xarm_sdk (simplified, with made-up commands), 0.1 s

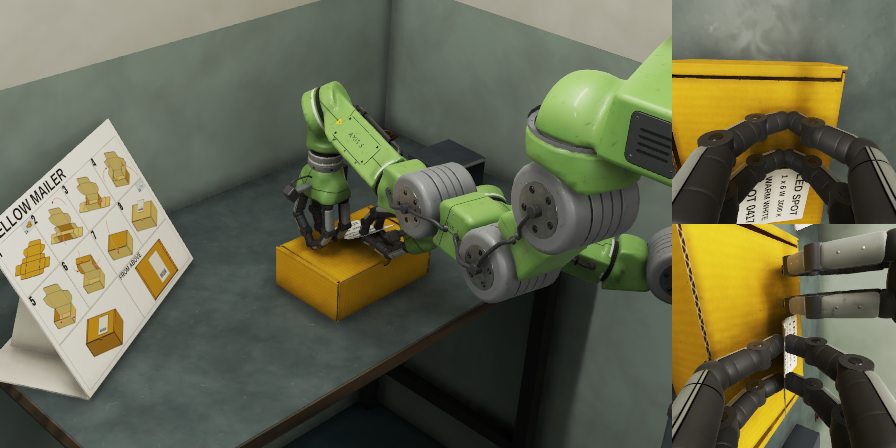R 585 -5 914, 87 5 -49, 50 -5 87, 0, tips 19 -5 146, 18 6 146, -18 6 146, -18 -6 146. L 652 58 894, 4 -1 -100, 100 -1 4, 0, tips 18 7 145, 18 -2 144, -18 -4 145, -18 5 145. Base. Camera -514 1202 1876, 61 -61 -50, -70 -72 3
right.set_servo_cartesian([584.8, -4.9, 914.3, 119.7, -4.1, 91.1])
right.set_gripper_position(0)
right.move_thumb(18.6, -5.3, 146.0)
right.move_index(18.4, 6.5, 146.0)
right.move_middle(-18.4, 5.7, 145.7)
right.move_ring(-18.4, -6.1, 145.6)
left.set_servo_cartesian([652.2, 58.2, 894.3, 177.9, 0.3, 89.4])
left.set_gripper_position(0)
left.move_thumb(18.5, 7.3, 144.6)
left.move_index(18.4, -2.3, 144.1)
left.move_middle(-18.4, -4.2, 144.7)
left.move_ring(-18.4, 5.3, 145.3)
base.move(0.0, 0.0, 0.0)

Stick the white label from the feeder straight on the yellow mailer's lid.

right.set_servo_cartesian([586.2, -5.7, 916.6, 120.5, -4.0, 91.0])
right.move_thumb(18.5, 2.8, 142.2)
right.move_index(18.4, -4.5, 141.0)
right.move_middle(-18.4, -5.4, 140.1)
right.move_ring(-18.4, 4.9, 140.1)
left.set_servo_cartesian([650.9, 58.5, 885.6, 178.1, 0.1, 89.4])
left.move_thumb(18.5, 5.3, 143.6)
left.move_index(18.4, 2.7, 142.1)
left.move_middle(-18.4, 2.8, 141.7)
left.move_ring(-18.4, -2.7, 141.3)
base.move(-0.1, -0.1, 0.0)
